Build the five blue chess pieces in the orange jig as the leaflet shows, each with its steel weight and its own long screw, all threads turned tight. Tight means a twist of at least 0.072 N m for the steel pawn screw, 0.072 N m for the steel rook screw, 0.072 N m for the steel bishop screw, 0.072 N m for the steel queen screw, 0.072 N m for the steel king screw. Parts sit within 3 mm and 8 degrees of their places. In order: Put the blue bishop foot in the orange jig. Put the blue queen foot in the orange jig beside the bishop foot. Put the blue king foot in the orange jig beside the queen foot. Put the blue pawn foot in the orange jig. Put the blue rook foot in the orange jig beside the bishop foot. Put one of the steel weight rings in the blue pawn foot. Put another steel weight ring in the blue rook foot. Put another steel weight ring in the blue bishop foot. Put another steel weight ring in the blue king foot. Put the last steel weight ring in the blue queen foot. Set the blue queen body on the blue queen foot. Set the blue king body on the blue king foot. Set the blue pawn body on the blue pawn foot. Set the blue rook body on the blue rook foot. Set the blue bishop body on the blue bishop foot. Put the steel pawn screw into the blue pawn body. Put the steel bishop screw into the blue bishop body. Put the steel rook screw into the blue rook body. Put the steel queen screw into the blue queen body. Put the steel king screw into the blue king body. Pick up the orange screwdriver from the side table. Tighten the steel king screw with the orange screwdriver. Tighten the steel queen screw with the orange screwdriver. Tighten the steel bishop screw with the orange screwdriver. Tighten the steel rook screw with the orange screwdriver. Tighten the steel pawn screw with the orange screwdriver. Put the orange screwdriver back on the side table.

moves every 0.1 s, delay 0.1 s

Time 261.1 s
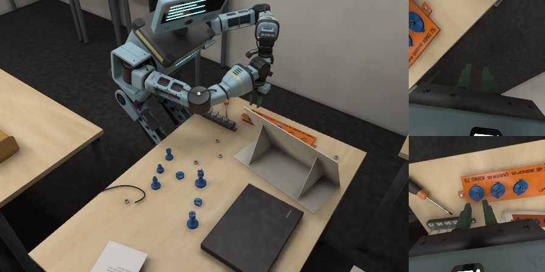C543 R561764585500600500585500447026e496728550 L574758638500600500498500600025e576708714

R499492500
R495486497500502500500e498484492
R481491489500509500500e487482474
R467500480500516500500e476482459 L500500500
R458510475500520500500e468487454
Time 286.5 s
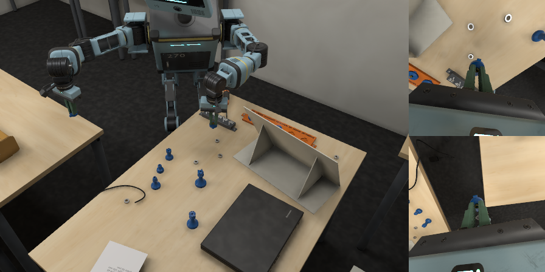C543 R365732536500600500415500553009e363704606 L513756546500600500400500506009e558706605

B465538493
B466538494
B468537494
B468536494
B469534493
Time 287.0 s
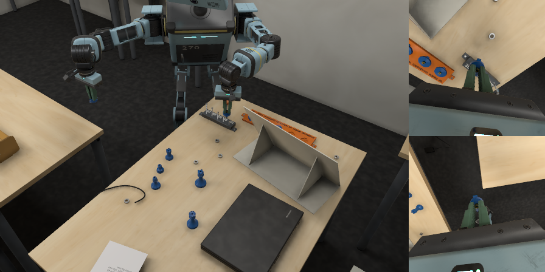C543 R381732560500600500416500555009e380704629 L529756566500600500400500509009e575706623

B471533494
B473531494
B474529495
B476526495
B478524496
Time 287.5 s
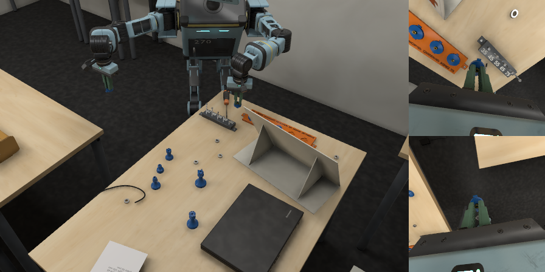C543 R393732579500600500417500556009e395704649 L542756581500600500401500511009e590706639

B481521496
B483519497
B485516497
B488513498
B491510498
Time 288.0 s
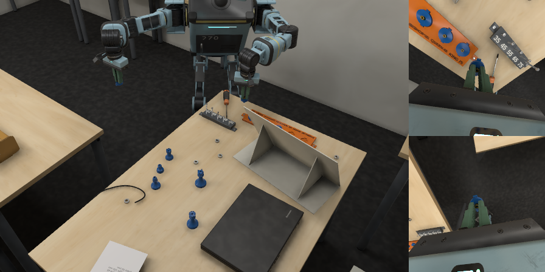C543 R401732591500600500418500558009e405704661 L550756591500600500401500512009e600706648

B494507499
B497504499
hold
B502502499
B504506499
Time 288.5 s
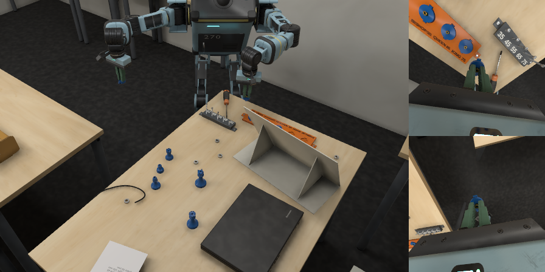C543 R403732593500600500418500558009e408704665 L552756593500600500401500513009e602706651

B506510499
B509513498
B511515497
B513518497
B515521496
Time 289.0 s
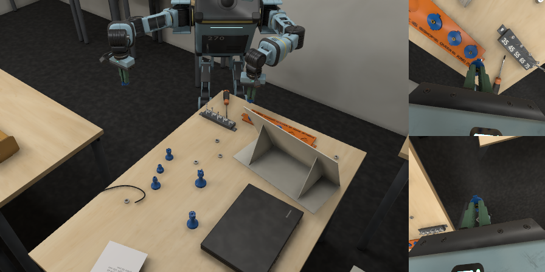C543 R409732590500600500419500559009e413704662 L557756589500600500401500513009e607706647

B516523496
B518526495
B520528495
B522530494
B523532494
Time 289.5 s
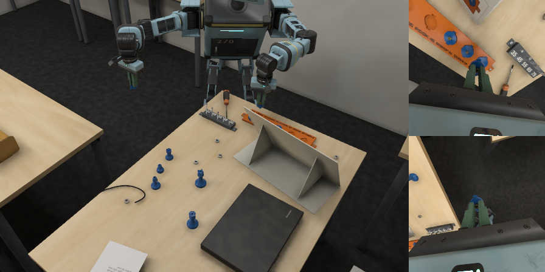C543 R420732582500600500420500560009e425704654 L568756578500600500401500515009e619706636

B524534494
B525535494
B526536494
B526537493
B527538493
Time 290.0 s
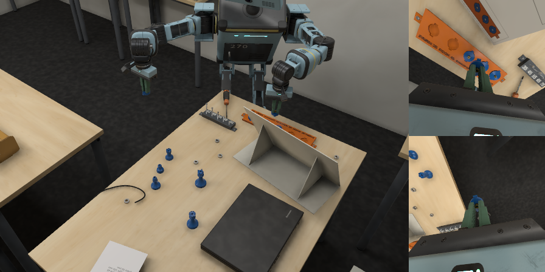C543 R436732571500600500421500562009e442704643 L584756564500600500402500518009e636706621

B527539493
B527538493
B528538493
B528538493
B527538493
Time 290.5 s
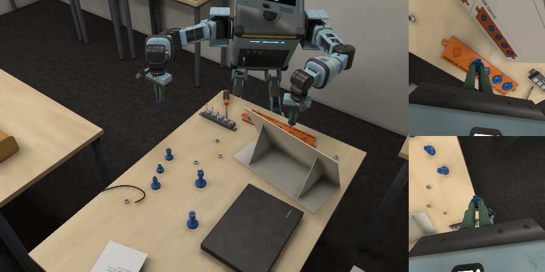C543 R452732559500600500423500564009e460704631 L600756548500600500402500520009e654706603

B526536494
B525535494
B524534494
B523532494
B521530494
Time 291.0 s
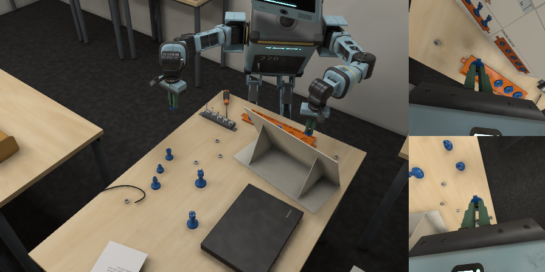C543 R468732547500600500425500566009e478704619 L615756532500600500403500523009e670706586

B520528495
B518526495
B517524496
B515521496
B513518497
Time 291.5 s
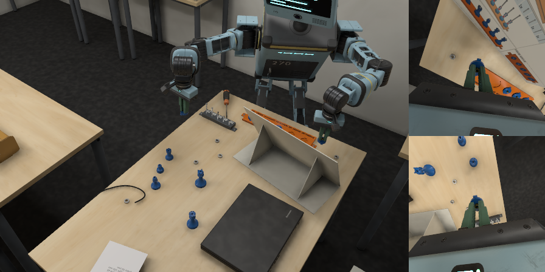C543 R479732538500600500426500567009e491704609 L626756520500600500403500524009e682706572

B511515497
B508512498
B506509499
B504506499
B502503499
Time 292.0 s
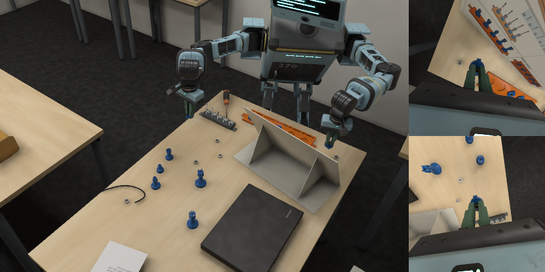C543 R484732533500600500427500568009e497704604 L631756515500600500403500525009e689706565

hold
hold
L496502507500502500500
L491504514500504500500
L485507525500506500500
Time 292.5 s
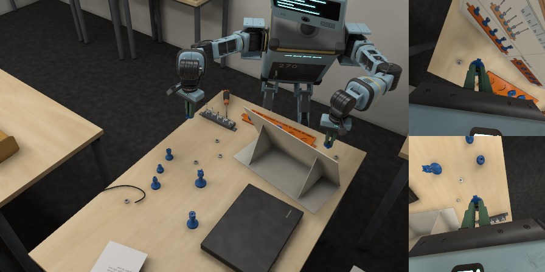C543 R484732533500600500427500568009e498704604 L630756516500600500404500527009e689706565

L479510535500508500500
L475512541500509500500
L474513542501510500500
L473513543501511500500
L474512543501510500500
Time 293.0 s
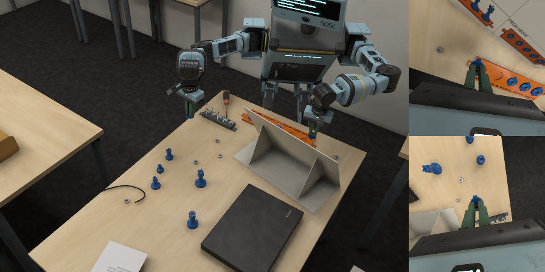C543 R484732533500600500427500568009e498704604 L617762536500600500410500543009e689708565

L474512542500510500500
L475514540500510500500
L480520531501508500500
L487525521501505500500
L494521510
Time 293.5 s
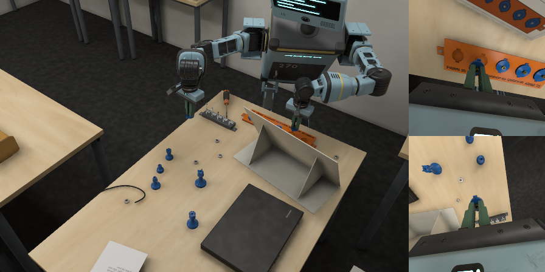C543 R484732533500600500427500568009e498704604 L604771556500600500418500558009e681712564

L498514503
L500507501
hold
hold
hold
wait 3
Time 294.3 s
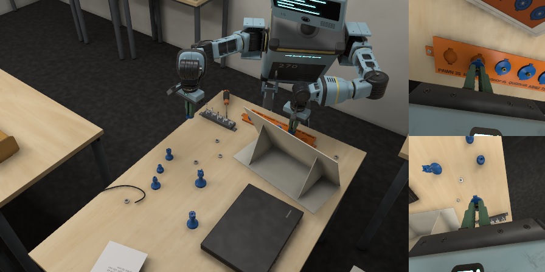C543 R484732533500600500427500568009e498704604 L603777558500600500419500559009e680716564

L498503498
L497505497
L497507497
L498508498
L499508500
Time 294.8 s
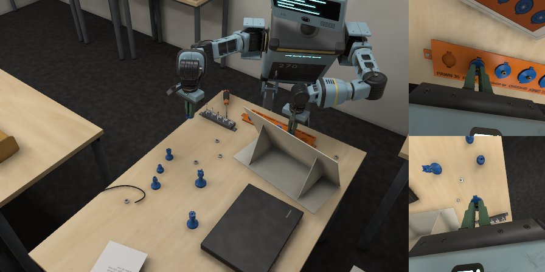C543 R484732533500600500427500568009e498704604 L602779557500600500419500558009e678717564

L500506500e500499500
L500505500
L500505500
hold
L500505499500500500500
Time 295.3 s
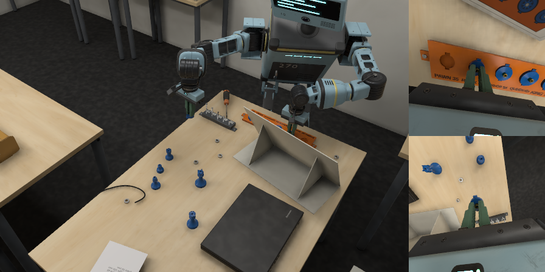C543 R484732533500600500427500568009e498704604 L602781557500600500419500559009e678717564

hold
L500504499
hold
L500504498500498500500
hold
L500504499500498500500
hold
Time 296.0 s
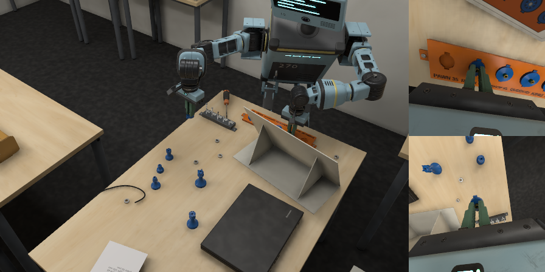C543 R484732533500600500427500568009e498704604 L602782557500600500418500557009e678717564

L499501500500501500500
L499501499500504500500
L499501499500504501500
L499501499500502501500
L499501499500500500500
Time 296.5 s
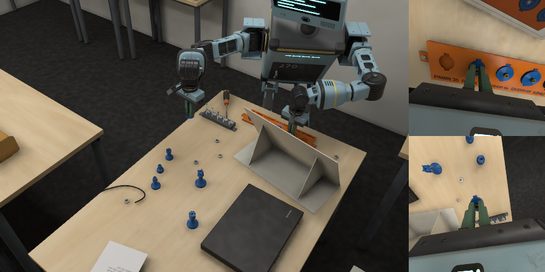C543 R484732533500600500427500568009e498704604 L602782557500600500420500560009e678718564

L499501499500498500500
hold
hold
L500501499500499500517
hold
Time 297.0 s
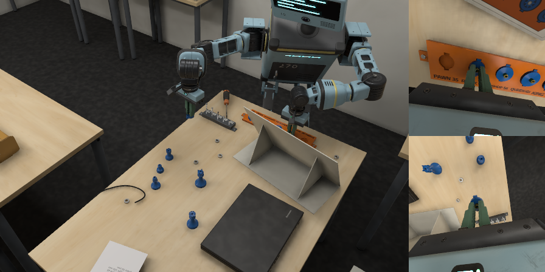C543 R484732533500600500427500568009e498704604 L602782557500600500419500559011e678718564

hold
L500501500
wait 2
R507502504 L500494500
R516505509e487501514 L501486500e501497500
R528509517500499500500e482499523 L508475501e511485500
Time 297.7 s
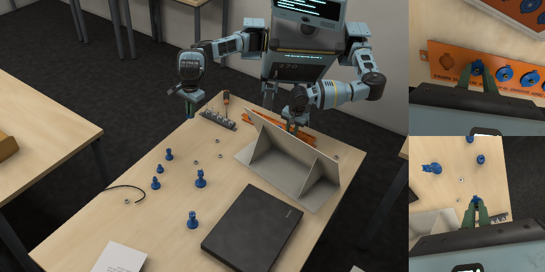C543 R486732534499600500427500568009e497704605 L602781557500600500419500558026e678717564

R539513523e481504526 L518470502e520479500
R544516527500498499500 L531475502e533484501
R545516527 L542484503e541493502
R546516527 L547489503500500500500e547494505
R547517527501499499500 L548490503
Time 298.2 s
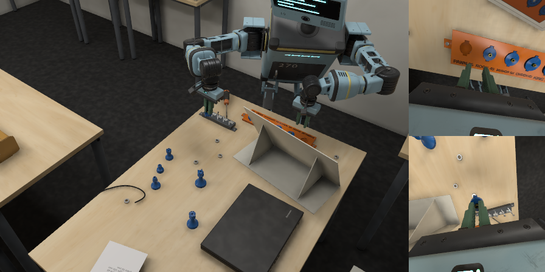C543 R506739546499600499425500566009e488707616 L615768558500600500419500558026e692710565

R547515527500498499500 L548489503
R546516527 L548491504
R547516524500499499500e503502495 L548491504
R549516520501498499500e507501488 L548491504
R551515514501498499500e512502481 L548491503e542497523
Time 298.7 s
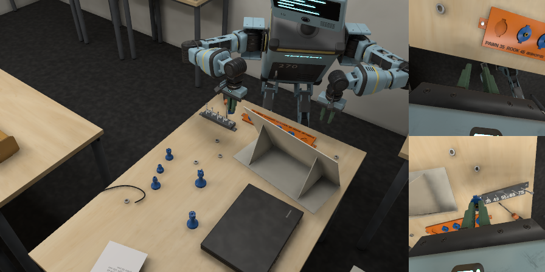C543 R532748560499600499424500565009e486710618 L642763560499600500419500558026e718708572

R553514508 L546491503e540496526
R554514502500499499500 L541492503
R554514496500498499500 L534494503
R552512490 L523496501
R552512487500498499500 L514497500
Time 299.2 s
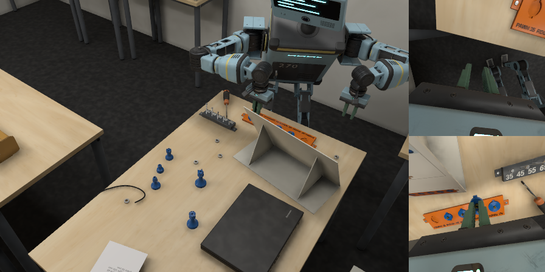C543 R561756563500600500422500562009e497712603 L666759563499600500419500558026e739707586

R551512485 L507499500
R551511484499499500500
R552511484499499500500e545501473
R552511484
R551510485500498499500
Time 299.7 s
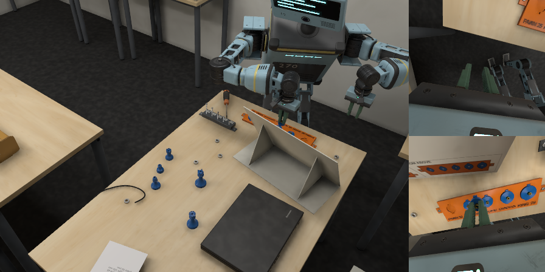C543 R589763555500600500420499561009e521714586 L669758563500600500419500558026e742708588

R549512486
R540519488
R529524491499499500500
R516522495
R505516498
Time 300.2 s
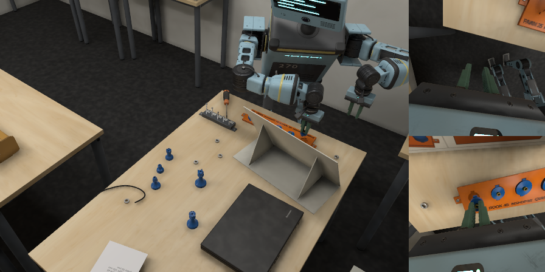C543 R613772547500600500419500559009e544719578 L669758563500600500419500558026e742708588

R500508499
hold
R499500500
hold
hold
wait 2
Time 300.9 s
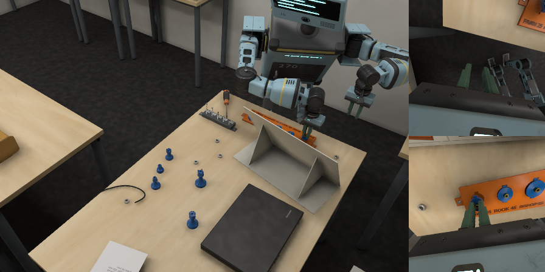C543 R614776547500600500419500558009e545721578 L669758563500600500419500558026e742708588

R498504500500501500500
R497508500
R498509500
R499509500
R500508500
R500506500
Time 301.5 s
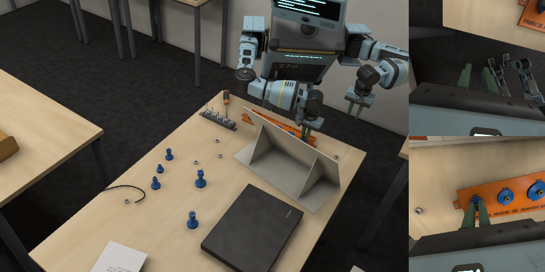C543 R613780547500600500419500559009e544723578 L669758563500600500419500558026e742708588

R500504500
hold
hold
hold
R499500500500501500517
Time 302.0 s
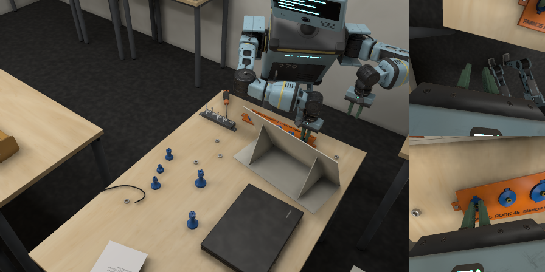C543 R613782547500600500419500559009e544724578 L669758563500600500419500558026e742708588

hold
hold
hold
hold
hold
R501493500 L496502493500503500512
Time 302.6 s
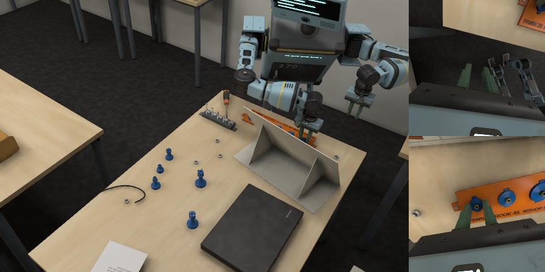C543 R613782547500600500420500560026e544724578 L669758563500600500419500558026e742708588

R499485500 L491505484500506500500
R493475501 L485509472500510500500e482500484
R485468503 L480512462500514500500
R472470506 L476514457500516500500
R462477509 L475515456499517500500
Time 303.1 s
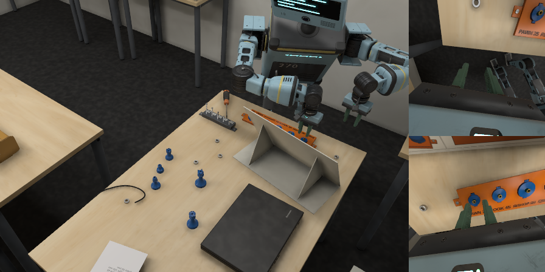C543 R610771548500600500420500560026e541718579 L663761551500600500428500569038e734709581

R457480510 L475514454499517500500
R456482511 L476515455499516500500
R461484509 L479516461499515500500
R468487507 L483517469499512500500
R478491506 L490516482499507501500
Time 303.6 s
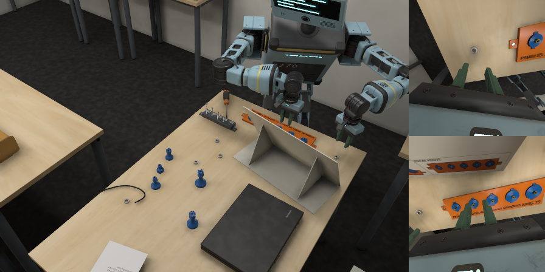C543 R588760553501600500420501560026e520714586 L651770527500600501452500588038e714714570

R487495504500500501500 L497513493
R495498502 L500507498
Le499497499
Re500496500
hold
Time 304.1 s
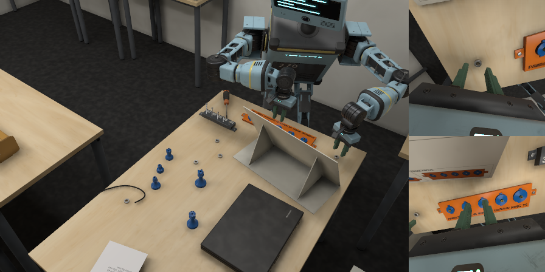C543 R581757555500600500420500560026e514713589 L648775522500600500458500591038e710716568

R500499499
hold
hold
hold
L500504500
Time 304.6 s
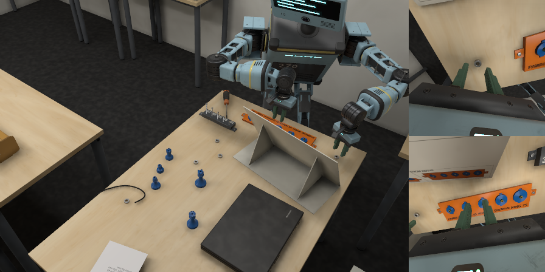C543 R581757555500600500420500560026e514711589 L648775522500600500458500591038e710715568

L500509501
L500515502
L500519502
L500519502
L500515500
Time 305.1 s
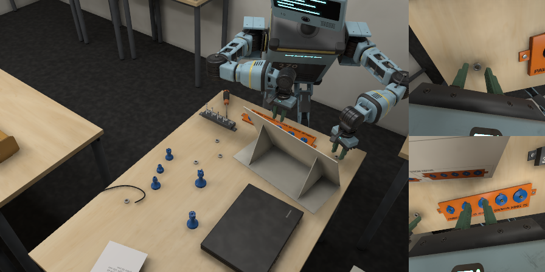C543 R581757555500600500420500560026e514712589 L648782523500600500458500591038e710719568

L500510500
L500506500
hold
L500502500
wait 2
L500501500500500500462
hold
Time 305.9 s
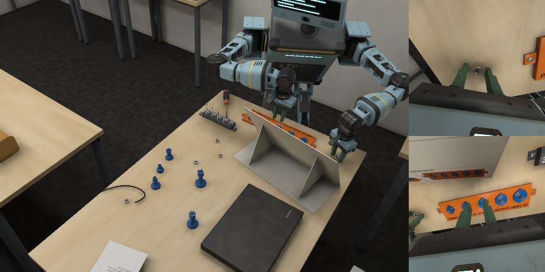C543 R581757555500600500420500560026e514712589 L648786523500600500458500591038e710721568

hold
hold
hold
R498500507 L500494501
R496500516 L499485501
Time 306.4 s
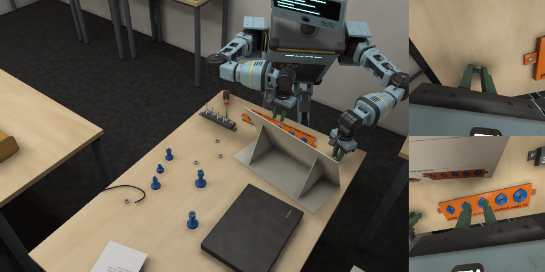C543 R581757555500600500420500560026e514712589 L648786523500600500458500591019e710721568

R493500528 L496473503500501500500
R491499538 L491468507500503500500
R491499539 L480472515500505500500
R492500534 L470482523501507499500
R494501524 L465491526501508499500
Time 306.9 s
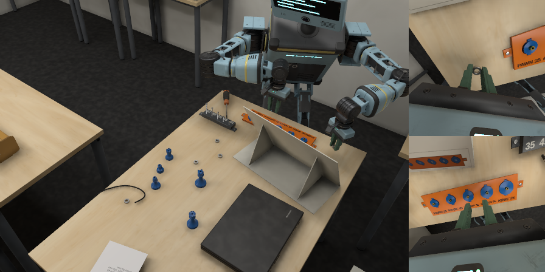C543 R578757573500600499420500560026e506712595 L642772528500600500463500593019e709715568

R496500514 L462497528500509500500
R498500506 L462500529500509500500
R500500502 L463502529500509500500e476497496
L469505524500507501500
L476508518500505501500
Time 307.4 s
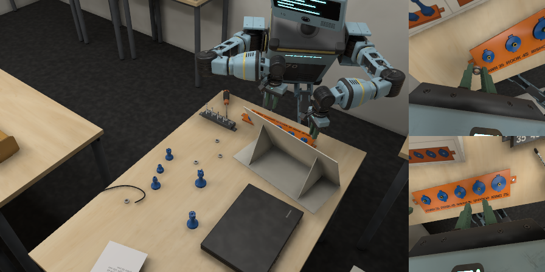C543 R576757578500600500420500560026e503712597 L621771543500600500479501598019e696713565

L486511510501503500500
L495511504
hold
hold
hold
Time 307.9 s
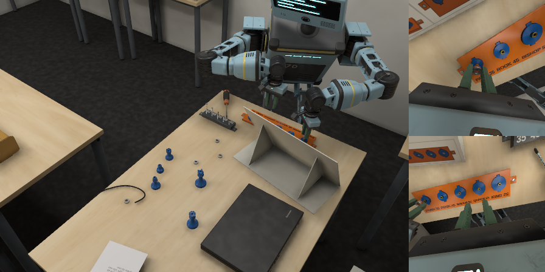C543 R576757578500600500420500560026e503712597 L616776547500600500483500599019e690716564

hold
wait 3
L501505500
L501509501
L501510501
L500509501
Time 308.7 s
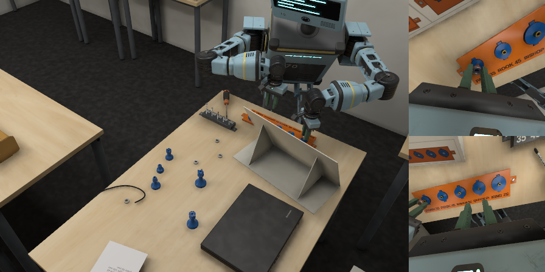C543 R576757578500600500420500560026e503712597 L616778547500600500483500598019e691717564

L500508500
L500507500
L500506500
L500504500
L500502500
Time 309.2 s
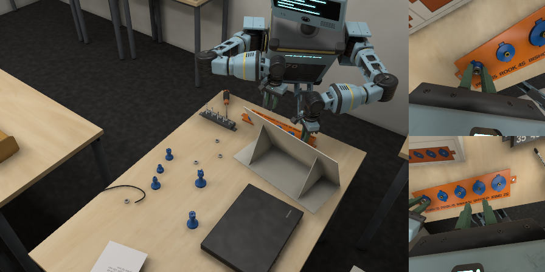C543 R576757578500600500420500560026e503712597 L616782547500600500483500598019e691719564

hold
hold
L500501500500501500515
hold
L500501500500500500500
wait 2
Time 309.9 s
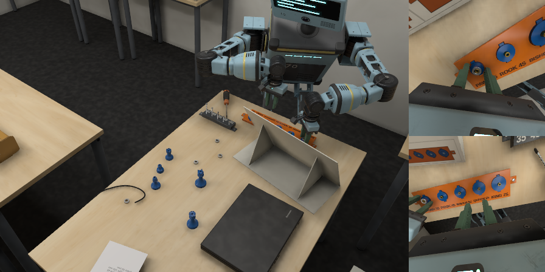C543 R576757578500600500420500560026e503712597 L616782547500600500483500599034e690719564

hold
R493501496500498500512 L500491500
R484503492500496500500 L500481500
R471506486500493500500e481503518 L500470500
R461509480500490500500e476504524 L499461500
R455509477500489500500 L500459500
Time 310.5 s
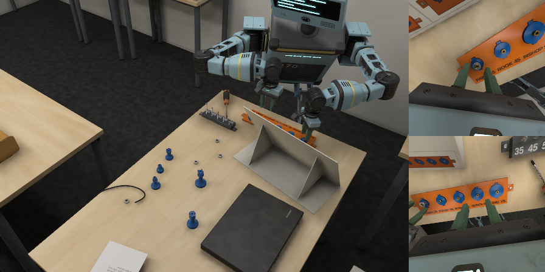C543 R569759575500600500416500555038e499713602 L616774547500600500483500599034e691715564

R454510477500488500500 L500463500
R454510476500488501500 L500475500
R453510476500488501500 L500488500
R453510476500488500500 L500496500
R454509476500488500500
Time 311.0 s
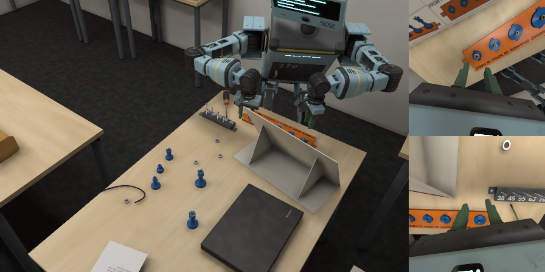C543 R543764562500600500406500535038e489717614 L616758547500600500483500599034e691707565

R454510476500488501500e495500508
R455510477499489501500
R461511479499490500500
R468514484500492500500
R481514490500495500500
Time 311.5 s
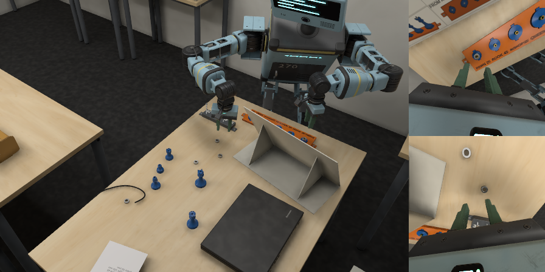C543 R519770549500600500401500514038e486718618 L616758547500600500483500599034e691707565

R494512496
R500507499
hold
R500500500
hold
hold
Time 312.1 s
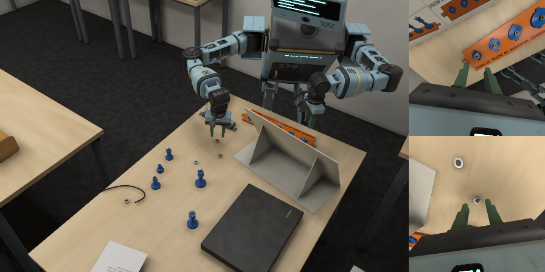C543 R514775547500600500400500510038e486720617 L616758547500600500483500599034e691707565

hold
R500504501
R501509501
R501515502
R501520503
R500519503
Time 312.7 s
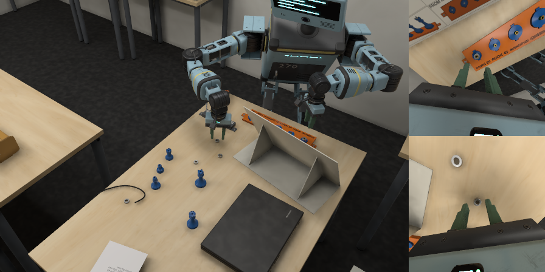C543 R514780547500600500400500510038e486722618 L616758547500600500483500599034e691707565

R500515502
R500510500
R500506500
R500503500
hold
hold
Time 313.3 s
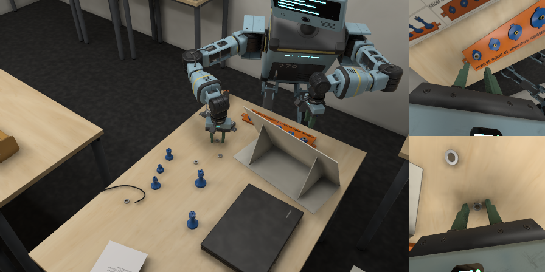C543 R514785548500600500400500510038e486724618 L616758547500600500483500599034e691707565

R500502500500500500462
R500500500
hold
hold
hold
R500493500 L505497500
